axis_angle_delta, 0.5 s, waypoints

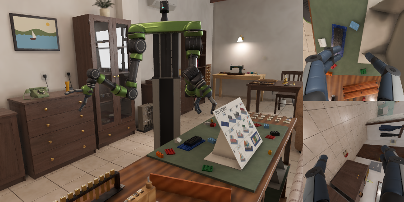R 467 -593 1056, 61 -60 -52, 36 -38 85, 126, tips 0 -75 146, 12 74 147, -12 74 147. L 593 270 1028, -5 11 -99, 49 87 7, 59, tips 0 38 145, 12 -38 147, -12 -37 147. Base. Camera 1843 134 1350, -97 -14 -20, -13 99 -3

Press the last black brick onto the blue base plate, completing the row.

right position: 0.0 0.0 0.0; index: 0.0 0.0 0.0; middle: 0.0 0.0 0.0
left position: -1.9 11.5 8.9; rotation: 0.31 -0.16 0.94 10.7; thumb: 0.0 0.0 0.0; index: 0.0 0.0 0.0; middle: 0.0 0.0 0.0
base: 0.0 0.0 0.0
